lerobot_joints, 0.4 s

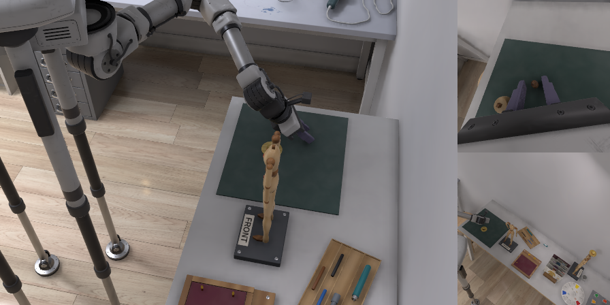R joints -42 93 110 122 140 69 -95, 765 -112 30, 64 0 -77, 0 -100 0, 33. Torso joints 632. Base. Camera 342 -1086 1098, 14 66 -74, 98 -21 -1
{"j1.pos": -42.2, "j2.pos": 93.3, "j3.pos": 109.8, "j4.pos": 121.5, "j5.pos": 139.8, "j6.pos": 69.5, "j7.pos": -94.7, "grip.pos": 30, "t1.pos": 632.2, "forward.pos": 0.0, "left.pos": 0.0, "turn_left.pos": 0.0}

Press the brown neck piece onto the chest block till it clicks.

{"j1.pos": -41.6, "j2.pos": 93.2, "j3.pos": 110.8, "j4.pos": 120.4, "j5.pos": 140.5, "j6.pos": 68.4, "j7.pos": -95.1, "grip.pos": 0, "t1.pos": 632.7, "forward.pos": -0.1, "left.pos": -0.1, "turn_left.pos": 0.0}
